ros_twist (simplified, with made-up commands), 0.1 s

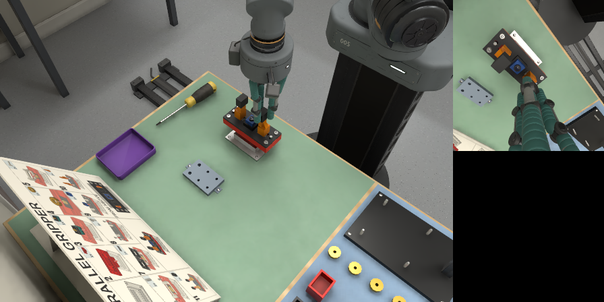R 382 -75 137, 1 1 -100, -100 -1 -1, 20. Base. Camera 840 278 809, -40 -41 -82, -69 73 -3

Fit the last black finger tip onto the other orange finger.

twist: {linear: {x: 0.000, y: 0.000, z: 0.000}, angular: {x: 0.00, y: 0.00, z: 0.00}}
gripper: {position: 0.012}
cmd_vel: {linear: {x: 0.000, y: 0.000}, angular: {z: 0.00}}
